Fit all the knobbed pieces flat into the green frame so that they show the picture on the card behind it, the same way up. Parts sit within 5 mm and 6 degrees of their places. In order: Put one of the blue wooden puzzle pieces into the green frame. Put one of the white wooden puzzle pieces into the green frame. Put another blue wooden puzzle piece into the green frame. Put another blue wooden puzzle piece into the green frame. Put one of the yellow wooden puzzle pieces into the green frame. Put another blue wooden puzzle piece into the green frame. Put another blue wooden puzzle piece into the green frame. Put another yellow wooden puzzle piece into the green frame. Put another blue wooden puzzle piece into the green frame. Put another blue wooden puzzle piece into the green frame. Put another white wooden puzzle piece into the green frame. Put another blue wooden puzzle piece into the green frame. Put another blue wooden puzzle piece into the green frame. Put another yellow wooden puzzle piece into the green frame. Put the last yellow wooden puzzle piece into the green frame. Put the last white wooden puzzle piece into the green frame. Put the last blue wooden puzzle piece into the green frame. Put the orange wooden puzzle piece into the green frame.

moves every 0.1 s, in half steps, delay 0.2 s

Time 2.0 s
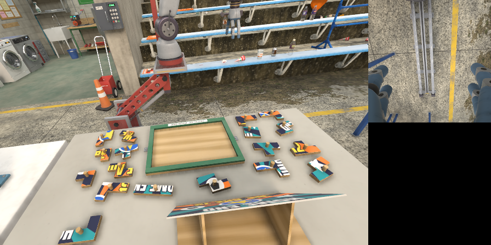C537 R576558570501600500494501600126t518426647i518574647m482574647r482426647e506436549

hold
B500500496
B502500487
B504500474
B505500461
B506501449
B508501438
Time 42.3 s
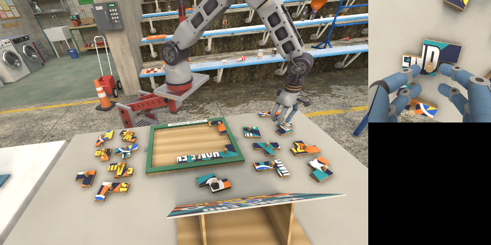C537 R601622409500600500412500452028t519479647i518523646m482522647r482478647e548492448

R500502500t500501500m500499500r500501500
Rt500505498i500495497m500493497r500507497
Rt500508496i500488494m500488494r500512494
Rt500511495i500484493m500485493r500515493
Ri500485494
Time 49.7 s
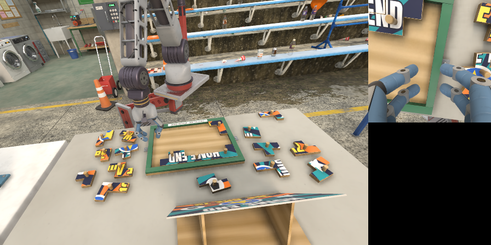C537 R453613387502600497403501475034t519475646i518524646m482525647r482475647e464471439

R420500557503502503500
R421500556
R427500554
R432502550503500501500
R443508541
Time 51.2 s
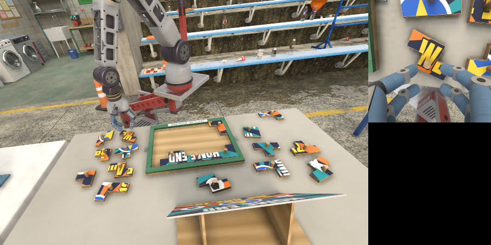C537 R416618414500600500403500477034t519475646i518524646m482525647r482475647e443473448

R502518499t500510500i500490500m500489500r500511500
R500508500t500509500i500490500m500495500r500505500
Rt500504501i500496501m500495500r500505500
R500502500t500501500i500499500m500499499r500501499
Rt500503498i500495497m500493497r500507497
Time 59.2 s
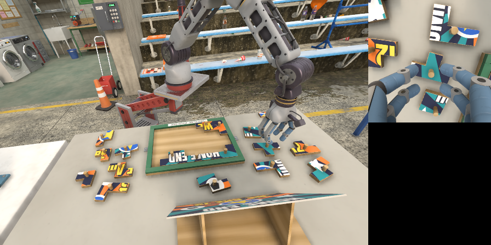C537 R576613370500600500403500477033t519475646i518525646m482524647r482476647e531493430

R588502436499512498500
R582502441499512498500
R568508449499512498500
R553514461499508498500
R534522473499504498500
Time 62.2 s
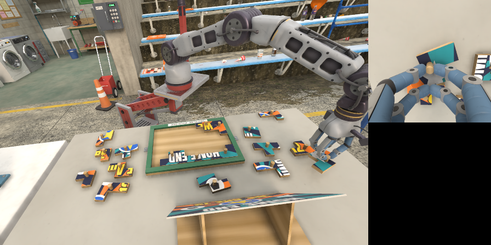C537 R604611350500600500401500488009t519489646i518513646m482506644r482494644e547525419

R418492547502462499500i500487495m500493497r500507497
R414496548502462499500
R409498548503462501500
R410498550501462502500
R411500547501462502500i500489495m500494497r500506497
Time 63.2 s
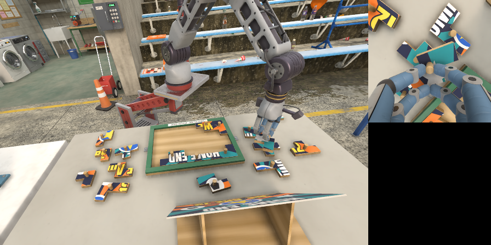C537 R564608372499600501426500432009t519488647i518513646m482506644r482494644e524486432

R413498546501462502500
R414500544501462502500
R420498542501462502500m500495498r500505498
R427500539501464502500
R440504533501470502500
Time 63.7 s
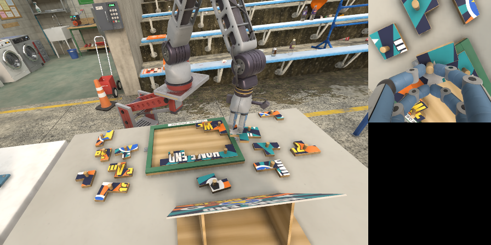C537 R540608385497600501456500410009t519488647i518513646m482506644r482494644e513475439

R454510525501476502500
R468518517501486502500
R480524510
R492530506
R496530502
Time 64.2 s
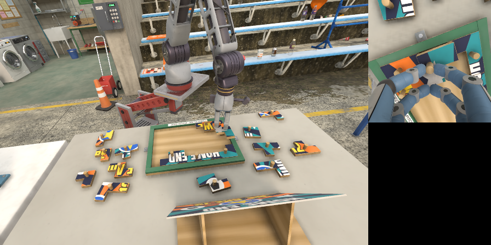C537 R527610392496600501476500403009t519488647i518513646m482506645r482494645e507471442

R500522500
hold
hold
hold
R498500501501500502500
R498502501502502504500
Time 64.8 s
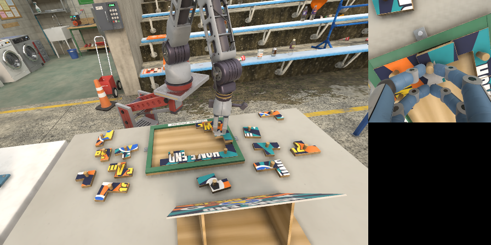C537 R526615392496600501476500403009t519488647i518513646m482506645r482494645e508474439

R498506501
R500510500
R500514500
R500518500
R500518500
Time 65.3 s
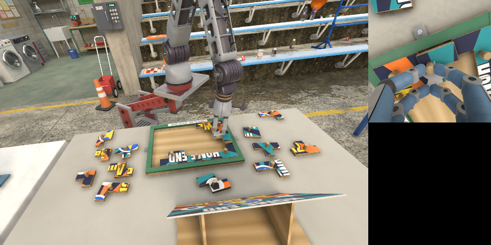C537 R526616392494600501475500403009t519488647i518513646m482506645r482494645e508475438

R500514500
R503508501
R503504503500502500500
R503502503
hold
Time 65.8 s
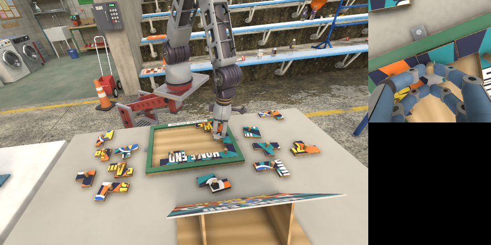C537 R526620392494600501475500403009t519488647i518513646m482506645r482494645e510477436

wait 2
Rt500503498i500495498m500498499r500502499
R500502500t500499500i500499500m500499500r500501500
Ri500501500m500501500r500499500
hold
R500496500t500499500i500501500m500501500r500499500
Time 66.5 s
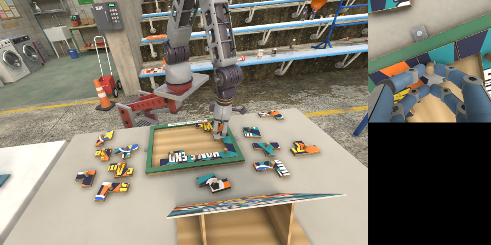C537 R527620393494600501474500403011t519487646i518514647m482507645r482493645e510477435

R500490500m500501500r500499500
R506474498t500495500i500505500m500505500r500495500
R513460495t500492500i500508500m500511501r500489501
R530462488499504498500t500490500i500510500m500515501r500485501
R546476481499508498500i500507500m500512501r500488501
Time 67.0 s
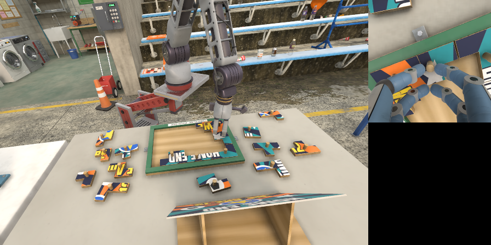C537 R527618393494600502474500403015t519485647i518516647m482509645r482491645e510476437

R565490473501510497500i500503500
R580498467500512496500
R591502463498512496500m500502501r500498501
R593502462498512496500
R591500463498512496500
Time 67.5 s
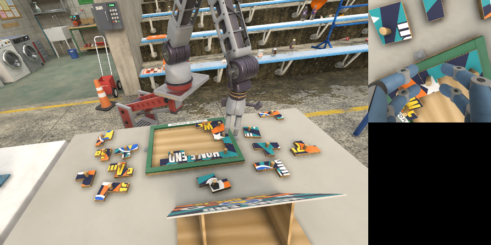C537 R540613387496600502468500405034t519475647i518526647m482524646r482476646e514477438

R583502466498514496500
R568508472498512496500
R554516478498508496500
R535524486
R522528491
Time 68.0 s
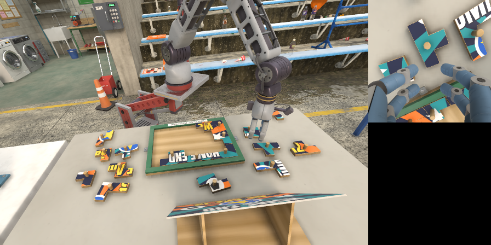C537 R562613378499600501458500409034t519475647i518526647m482525647r482475647e525485433

R508518494
R504508498
hold
hold
R502516504500502500500t500503500i500496500m500496500r500504500
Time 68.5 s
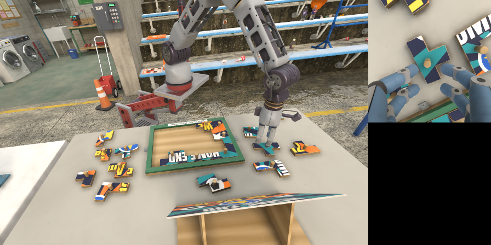C537 R567618376500600500456500410034t519475647i518526647m482525647r482475647e528490431

R505530507t500507500i500492500m500492500r500508500
R504530505t500510500i500490500m500489500r500511500
R503518501t500511500i500489500r500511500
Rt500505500i500494500m500494500r500506500
R500504500i500497499m500497499r500503499
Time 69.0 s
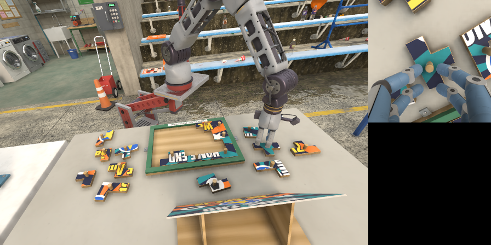C537 R568623377500600500455500410018t519484647i518517647m482517647r482483647e530492430

Rt500504498i500493497m500492497r500507497
Rt500509496i500487494m500487494r500513494
Rt500512495i500484493m500485493r500515493
Rt500511495r500510495
Rm500490496r500510496
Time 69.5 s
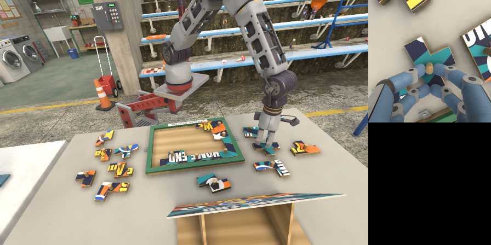C537 R568624377500600500456500410009t519488646i518513646m482506644r482494644e530493429

R500498500i500484494
R500488500
R500474500
R496452500498498501500
R487438499500494500500
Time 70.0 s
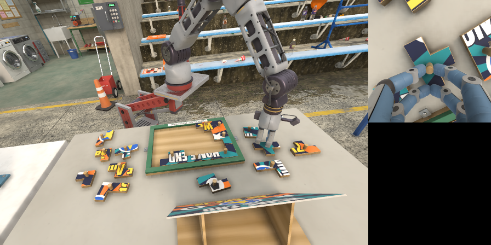C537 R568623377500600500456500410008t519488646i518512646m482506644r482495644e530492429

R466440497500486500500
R447454492500476500500
R425470490500466500500
R409484488500458500500
R397494486500454500500
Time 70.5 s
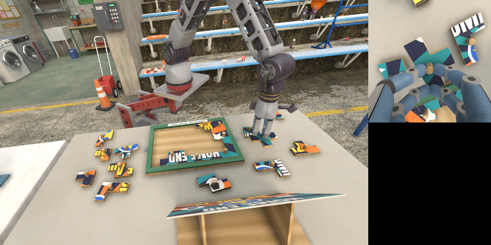C537 R560609376500600500467500405008t519488646i518512646m482506644r482495644e523484434

R393498486500454500500
R393500486500454500500
R393498486500452500500
R393500486500452500500
R393498486500454500500
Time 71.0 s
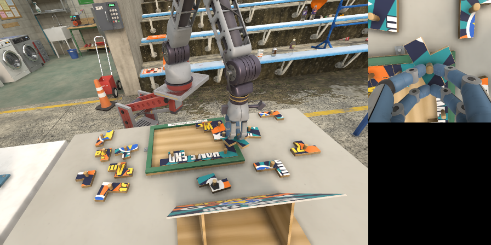C537 R533608372500600500507500400008t519488646i518512646m482506644r482495644e509478433

R393500488500454500500
R395500487501452502500
R395500487499452503500
R397500486498452501500
R395500487500454500500
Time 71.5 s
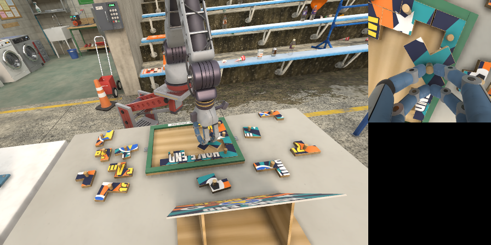C537 R506608369500600501547500412008t519488646i518512646m482506644r482495644e495476432

R397500486500454500500
R398498488500452500500
R398500488498452501500
R405500489499452503500
R414502490501454502500
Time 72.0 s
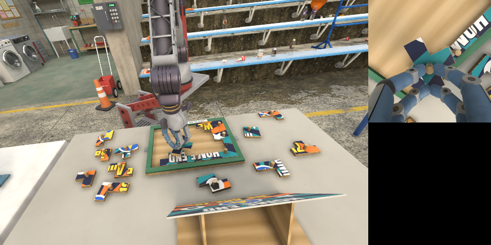C537 R479608366501600500579500438008t519488646i518512646m482506644r482495644e482476430

R430504492501462502500
R444510495500472500500
R462516498500482500500
R475524497
R488530498
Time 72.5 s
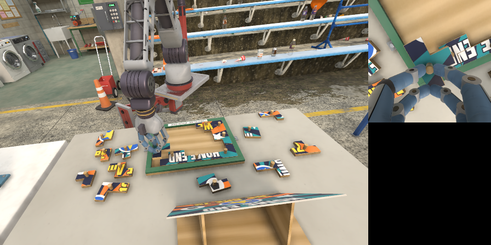C537 R461609364500600500594500466008t519488646i518512646m482506644r482495644e471478428

R496532500
R500522500
hold
R500500500498500501500
hold
